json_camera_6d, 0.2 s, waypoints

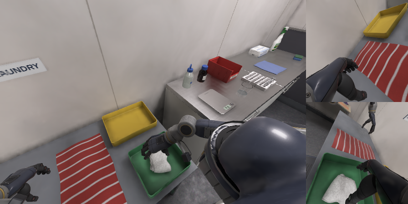R 16 257 593, -3 71 70, -99 7 -10, 96, tips 15 -9 124, 21 100 126, 4 104 126, -12 104 122, -28 102 104. L -443 324 485, 0 71 70, 15 69 -71, 74, tips 15 -2 124, 21 -91 126, 4 -91 125, -13 -92 122, -27 -90 109. Base. Head -32 44. Camera 706, 0 -71 -70
{"right": {"position": [0.016, 0.257, 0.593], "rotation": [0.121, 0.698, -0.706, -0.992, 0.067, -0.104], "gripper": 0.096, "thumb": [0.015, -0.009, 0.124], "index": [0.021, 0.100, 0.126], "middle": [0.004, 0.104, 0.126], "ring": [-0.012, 0.104, 0.122], "little": [-0.028, 0.102, 0.104]}, "left": {"position": [-0.443, 0.324, 0.485], "rotation": [0.989, -0.106, 0.101, 0.146, 0.693, -0.705], "gripper": 0.074, "thumb": [0.015, -0.002, 0.124], "index": [0.021, -0.091, 0.126], "middle": [0.004, -0.091, 0.125], "ring": [-0.013, -0.092, 0.122], "little": [-0.027, -0.090, 0.109]}, "base": [0.000, 0.000, 0.000], "head": [-0.563, 0.774]}

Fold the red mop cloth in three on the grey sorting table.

{"right": {"position": [-0.017, 0.257, 0.577], "rotation": [-0.012, 0.702, -0.712, -1.000, -0.023, -0.006], "gripper": 0.092, "thumb": [0.015, -0.003, 0.125], "index": [0.021, 0.100, 0.126], "middle": [0.004, 0.103, 0.126], "ring": [-0.012, 0.100, 0.122], "little": [-0.028, 0.099, 0.105]}, "left": {"position": [-0.421, 0.338, 0.478], "rotation": [0.979, -0.146, 0.140, 0.202, 0.686, -0.699], "gripper": 0.074, "thumb": [0.015, -0.002, 0.124], "index": [0.021, -0.090, 0.126], "middle": [0.004, -0.092, 0.125], "ring": [-0.013, -0.092, 0.122], "little": [-0.028, -0.093, 0.108]}, "base": [0.000, 0.000, 0.000], "head": [-0.563, 0.774]}
